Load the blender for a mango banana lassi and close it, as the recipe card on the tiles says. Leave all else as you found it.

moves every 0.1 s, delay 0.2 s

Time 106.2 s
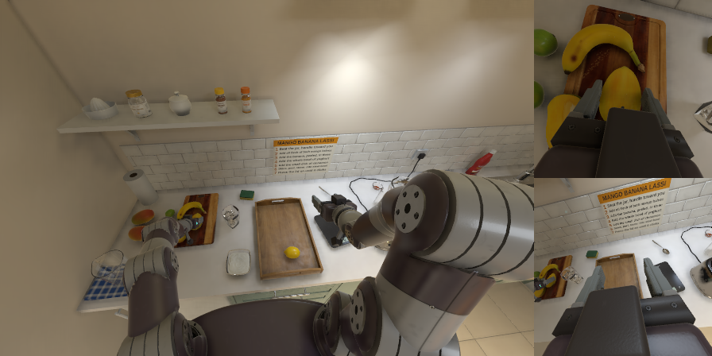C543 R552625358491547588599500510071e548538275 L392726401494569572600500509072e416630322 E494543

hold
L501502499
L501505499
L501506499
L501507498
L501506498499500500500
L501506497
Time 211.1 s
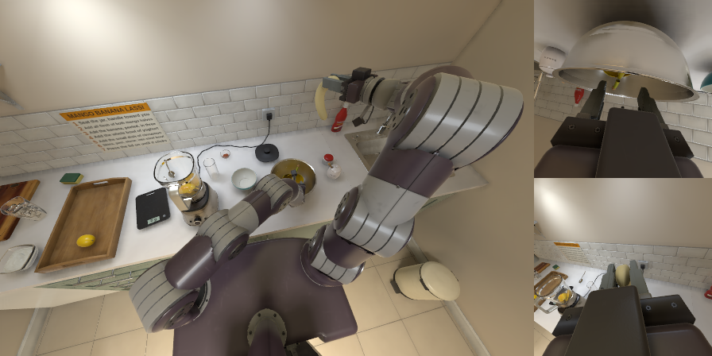C556 R547575393441521578579500561026e551535293 L534705379511566575401500514058e503608308 E488556

L497474484
L496471483
L496468484
L497464486
L498467489500504503500
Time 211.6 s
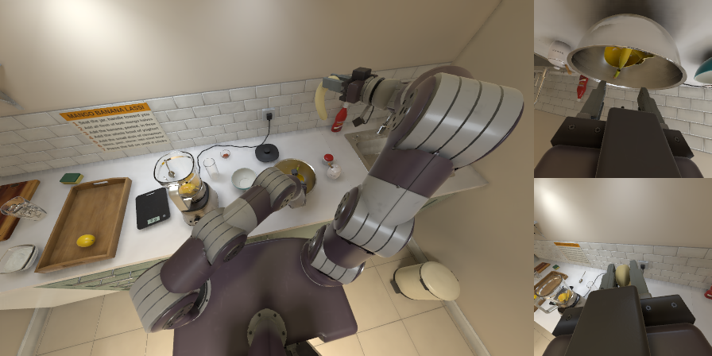C556 R547575393441521578579500561026e551535293 L533693373511565575401501514058e503596305 E488556

L499475491500510506500
L498481493500514508500
L495483495500516509500
L492484495500517509500
L489485495500516509500
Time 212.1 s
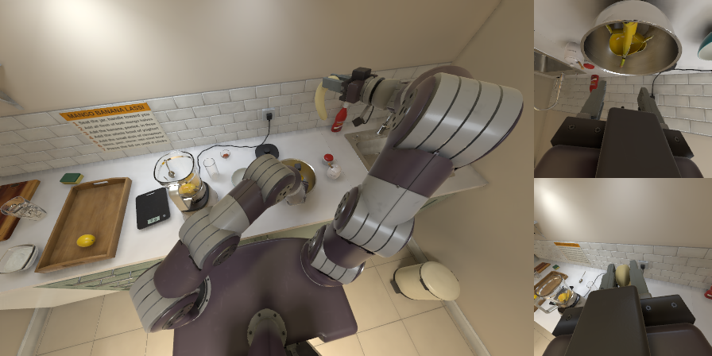C556 R547575393441521578579500561026e551535293 L533678368518567572406490533058e499578302 E488556

L485485495501516509500
L482486496501516510500
R493501498 L479487496501515510500
R484505497499499499500 L476488496502514510500
R478508496499498499500 L473489496503514511500
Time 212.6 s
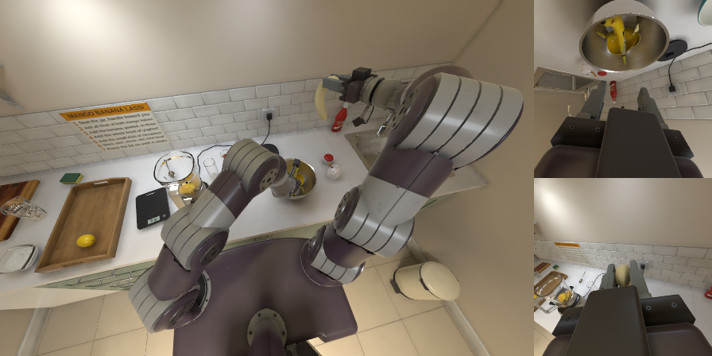C556 R546575393440521577579500561026e551535293 L525671366527570566424474559058e489568303 E488556

R475509496499497499500 L472490497504514511500
R475509496499497498500 L473490498505514511500
R477509496498497498500 L473490498506513511500
R477509495498497499500 L473489499507513511500
R476509495499498499500 L474489500508513510500
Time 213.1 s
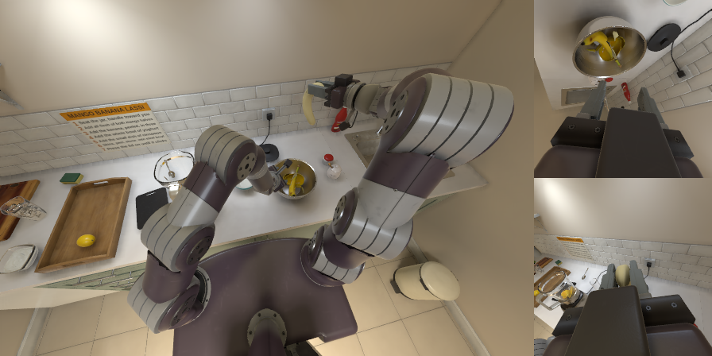C556 R534580392438525574576500565026e548535293 L511665364529571564450454574058e479560303 E488556

R476509495499498498500 L475488501508514509500
R476509495498497498500 L476486502507514509500
R476509495498497499500 L477486502507515508500
R476508495499498499500 L478486502507515507500
R477509495499498498500 L479485502508515506500
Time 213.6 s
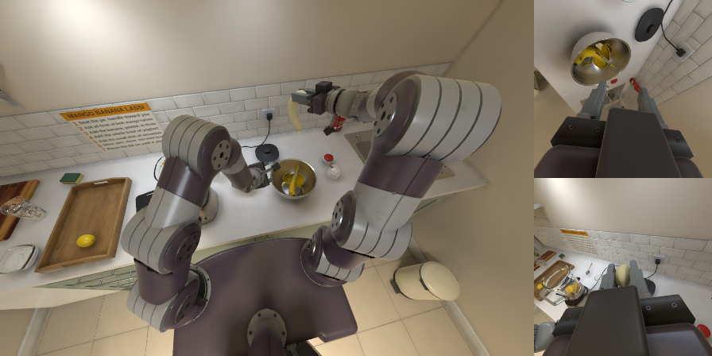C556 R523586391435529571574500568026e545535292 L499659365534568565477439576058e470556303 E488556

R477509494499497498500 L480485501509515505500
R476509494499497499500 L481487500509515505500
R476509494498497499500 L483488499510514505500
R477509494498497498500 L485488499512513505500
R477508494 L487489499513512505500
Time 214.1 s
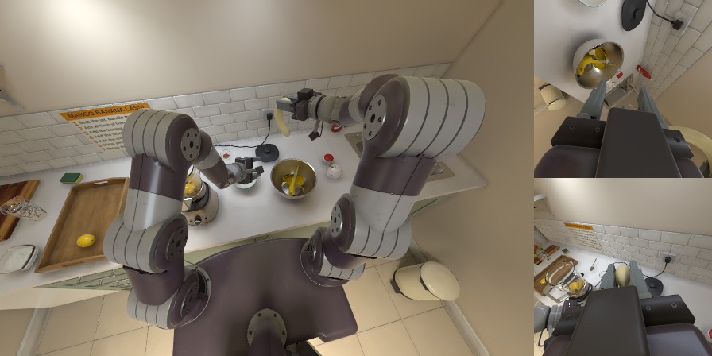C556 R509592389433532566570500571026e542535294 L487651366546561564509425565058e456552303 E488556

R477509494499498499500 L489489500514511504500
R478509494498497499500 L490488500515510504500
R478509494498497498500e497502503 L491488501515509504500e488502506
R477509494499498498500e494501504 L492487501515509504500
R477508493499498499500e493501505 L492487501515509504500
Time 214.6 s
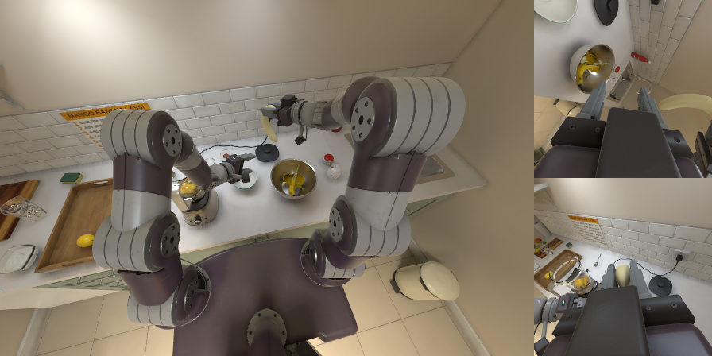C556 R498597387431536563567500574026e540536295 L482646367555549568526413542058e450552303 E488556

R478509493498497499500e493502505 L493487501516509505500
R478509493498497498500e493503505 L493486501515510505500
R478509493499498498500e492502505 L494485501514511504500
R478508493499498499500 L495485501513513504500
R478509493499497499500 L495485501511513505500
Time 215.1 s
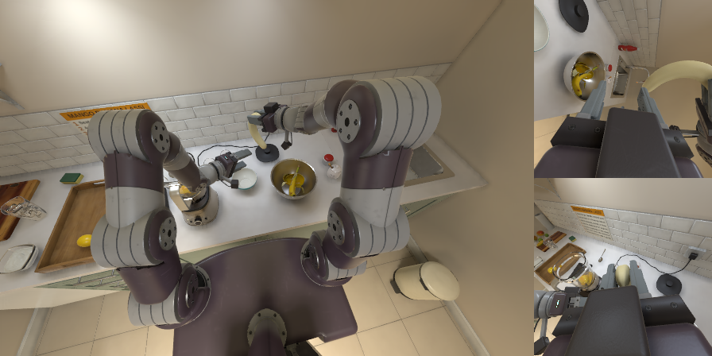C556 R484603384430540558564500577026e535537297 L478638368565533569540409507058e442553305 E488556

R483507494499498499500 L494485501511513505500
R492502496 L495486501511514505500
L496486501511515505500
R501499498500499500500 L497485501512514504500
L498488501509510502500
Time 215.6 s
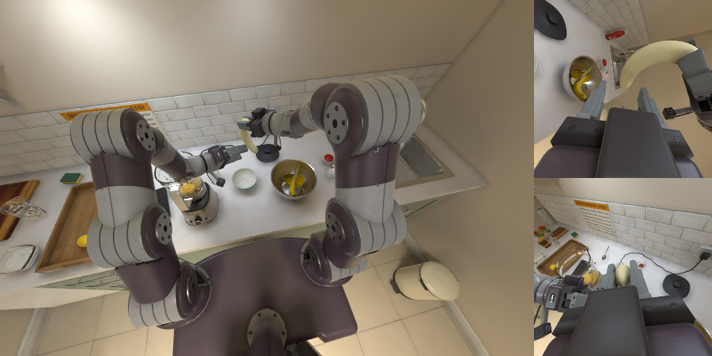C556 R477607382429542556562500579026e533538299 L475631369577527558546414479058e438553305 E488556

L500494500504505501500
hold
hold
hold
hold
R501499498
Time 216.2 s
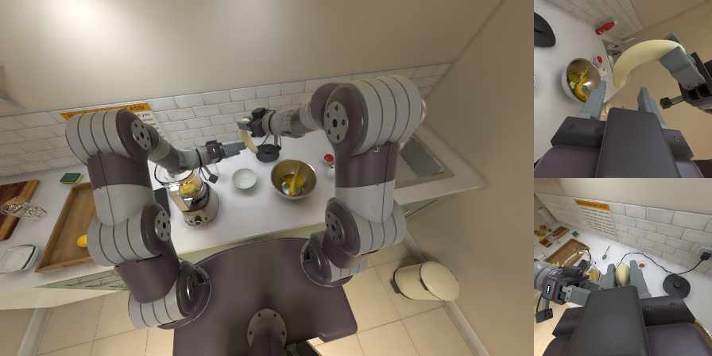C556 R477607382428542555561500579026e532538299 L474628369583524550545418465058e435554305 E488556

R502499498 L501499499
hold
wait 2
B500503500
B500510500
B500521500
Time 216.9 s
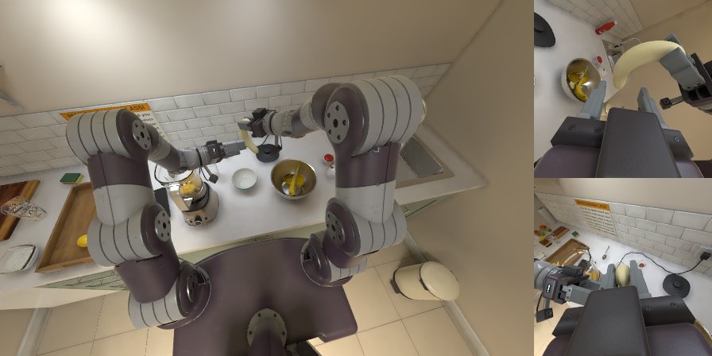C556 R477607382428542555561500579026e533538299 L474628369583524550545418465058e435554305 E488556

B500532501
B501541501
B501550501
L497500498 B501556501
B501561501
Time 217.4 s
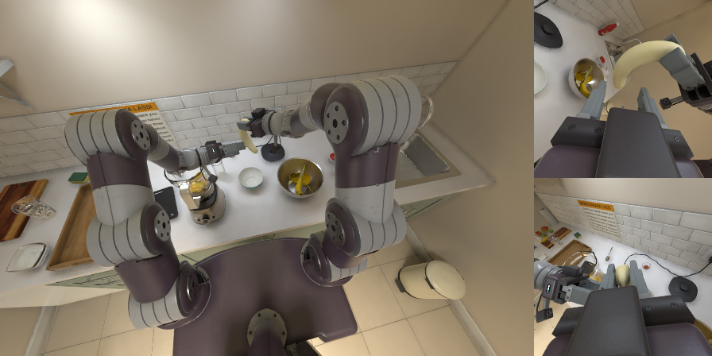C556 R476607382428542555561500579026e530538299 L473628369583524550546418465058e432554305 E488556

B500563501
B500564501
B501562502
B501559501
B500553501
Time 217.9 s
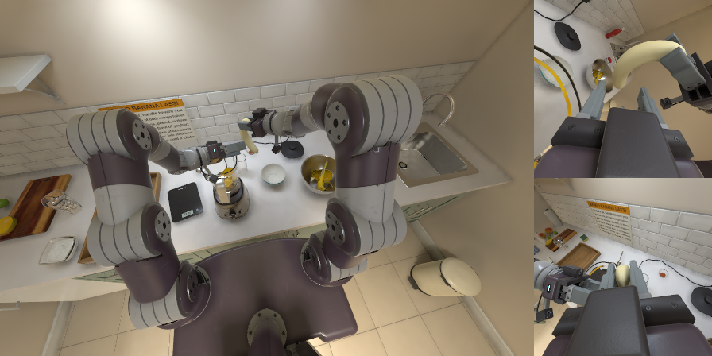C556 R477607382428542555561500579026e533538299 L475628369583524550545418465058e435554305 E488556

B500546501
B501537501
B501526500
B500516500
hold
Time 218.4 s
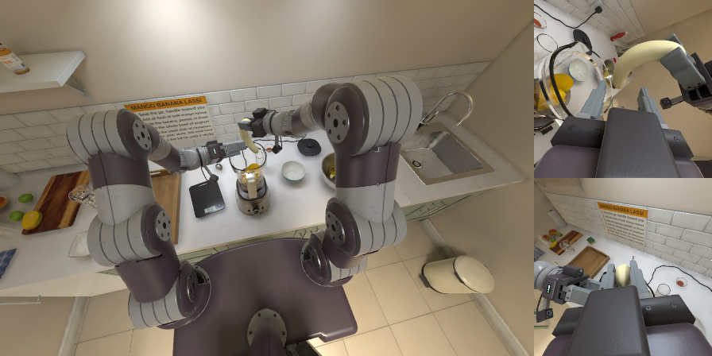C556 R478607382428542556561500579026e535538299 L475628369583524550545418465058e437554306 E488556

hold
hold
hold
hold
hold
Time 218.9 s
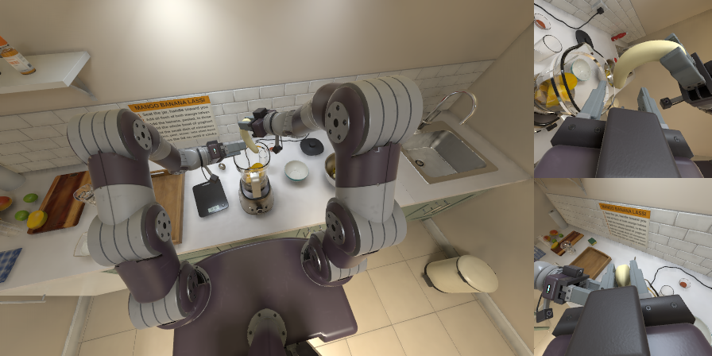C556 R478607382428542556561500579026e532538299 L475628369583524550545418465058e434554305 E488556

E507492
E520478
E528469
E524474
hold
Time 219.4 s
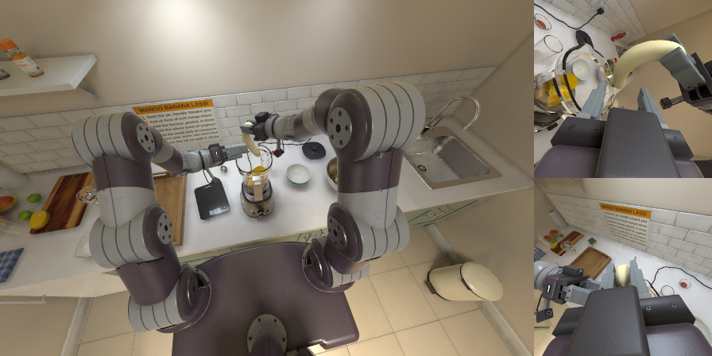C554 R482607382430542557563500577026e535539297 L479628369584524548544418464058e437555307 E490555

hold
hold
hold
hold
hold
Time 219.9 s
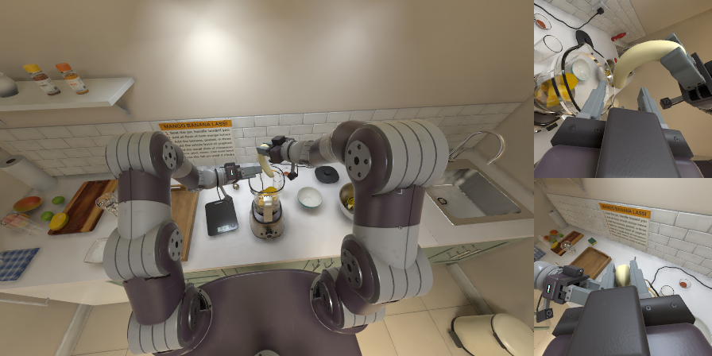C549 R494609382435542563570500572026e540540293 L490630370588524541541418460058e443556311 E494549

L510503503500500500497
L518506507
L522507509
L522507509501500500497
L521508508
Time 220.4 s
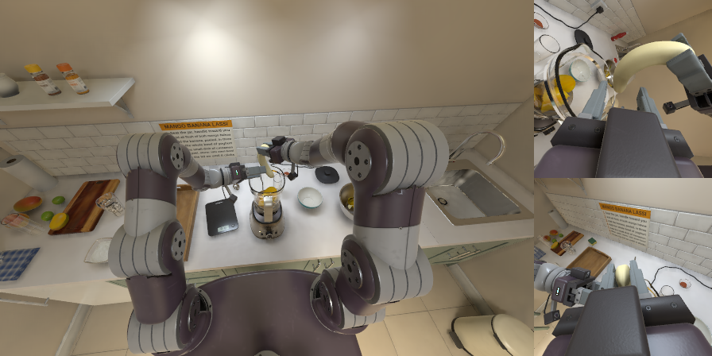C549 R494609382435542563570500572026e540540293 L495632372588524540541418460055e446558313 E494549

L519507507500500500497
L512503504
L504500500500499500497
hold
L499499498500500500497
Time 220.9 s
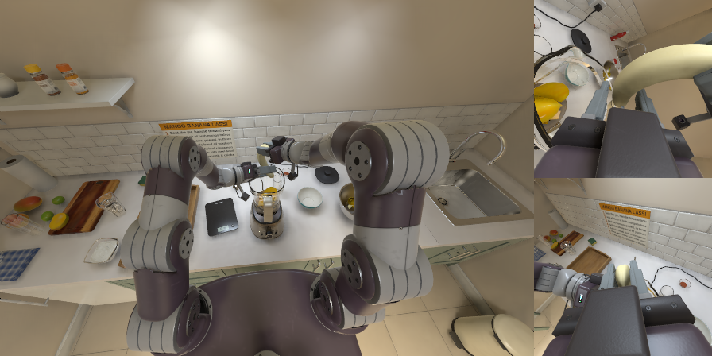C549 R494609382435542563570500572026e540540293 L504636376588524540541418460046e452562316 E494549

hold
L500499499500500500497
hold
L500499499501500500497
hold
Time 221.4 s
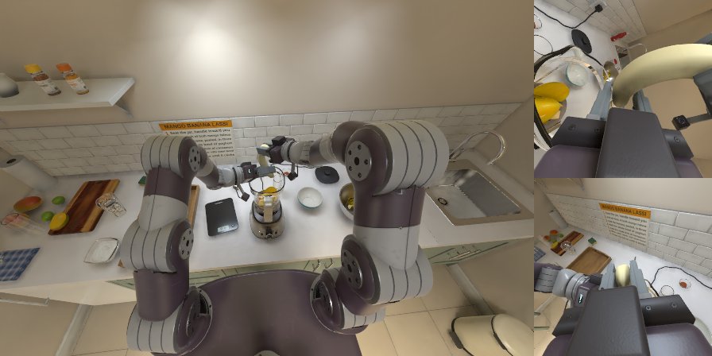C549 R494609382435542563570500572026e540540293 L504636376588524541541418460040e452562316 E494549

L500500498500500500497
hold
L500499498500500500497
hold
L500498499500500500497
